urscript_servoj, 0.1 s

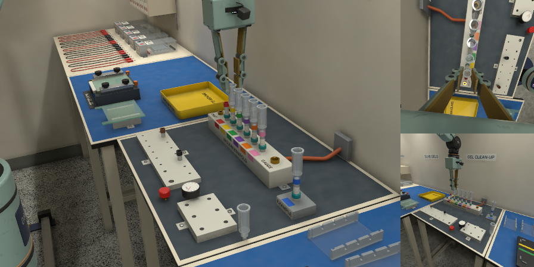R joints 9 28 96 0 56 -99, 778 -121 182, 0 0 -100, -100 0 0, 26. Torso joints 21. Base. Camera 307 -1204 600, 29 85 -44, 93 -35 -7
servoj([0.1588, 0.4819, 1.6787, -0.0036, 0.9772, -1.7325])
rq_move(217)
set_torso([0.021])
set_base([0.000, 0.000, 0.0000])

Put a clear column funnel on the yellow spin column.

servoj([0.1585, 0.4825, 1.6796, -0.0043, 0.9756, -1.7317])
rq_move(202)
